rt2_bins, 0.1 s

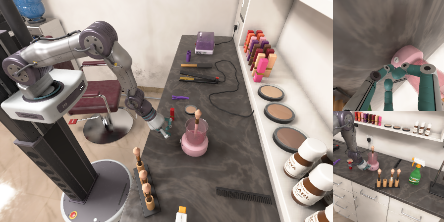R 535 40 56, 53 4 -85, 85 0 53, 9, tips 0 6 121, 12 7 95, -12 7 95. Camera 637 -450 654, -15 72 -67, 98 18 -3

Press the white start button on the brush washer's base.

0 128 128 128 128 128 128 238 128 128 128 129 128 127 127 129 127
